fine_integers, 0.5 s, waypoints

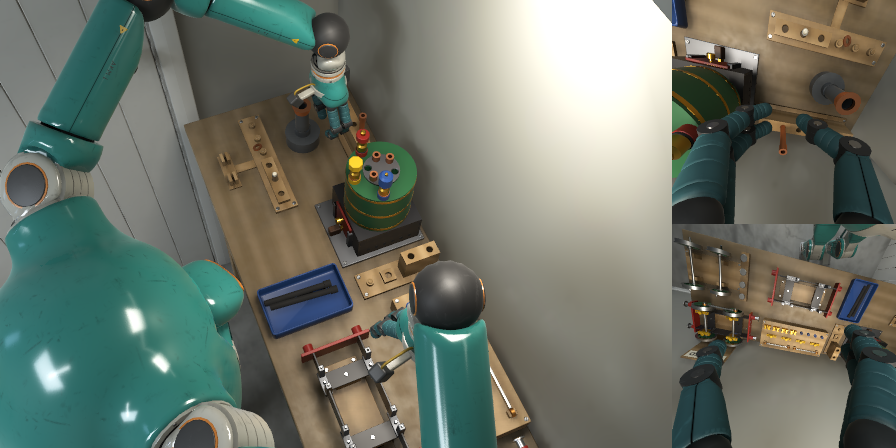R 294 -302 405, 1 -1 -100, 0 100 -1, 126, tips 0 -75 146, 12 74 147, -12 74 147. L 539 214 186, 2 1 -100, 10 99 1, 26, tips 0 22 146, 12 -21 147, -12 -21 147. Base. Camera 30 -445 1277, 31 38 -87, 80 -61 2
29411,-30230,40513,-10,31334,-83,12610,0,-7489,14558,1152,7366,14673,-1152,7366,14673,53909,21422,18625,1588,31176,183,2617,0,2219,14563,1151,-2118,14658,-1152,-2098,14690,0,0,0

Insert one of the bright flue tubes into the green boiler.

29454,-30245,40476,-13,31348,-83,12610,0,-7487,14559,1151,7361,14675,-1152,7361,14675,62030,21231,17123,1402,31062,197,2614,0,2174,14558,1152,-2130,14653,-1152,-2060,14685,-1,2,0
